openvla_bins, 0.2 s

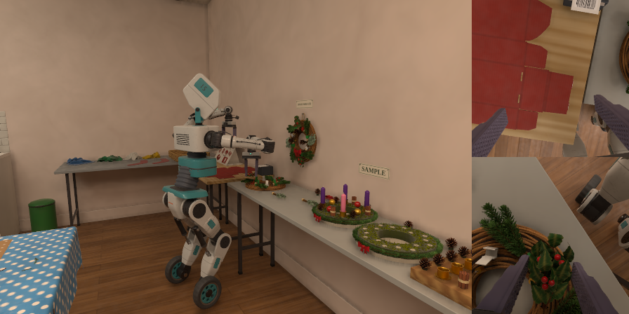R 111 130 2147, -2 100 1, -94 -2 33, 63. L -55 -132 2469, 2 99 14, 64 10 -76, 128. Base. Camera 535, -2 -99 -14

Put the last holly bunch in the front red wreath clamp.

124 131 131 127 129 129 118 128 128 128 128 128 128 255 128 128 128
